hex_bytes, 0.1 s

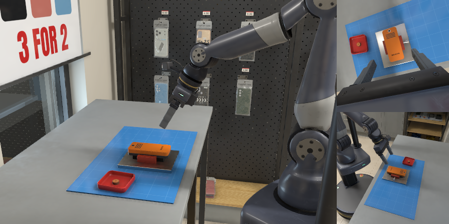R -2 363 1002, -47 88 10, 20 0 98, 90. Camera 518, 0 32 95, 100 0 0

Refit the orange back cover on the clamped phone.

done
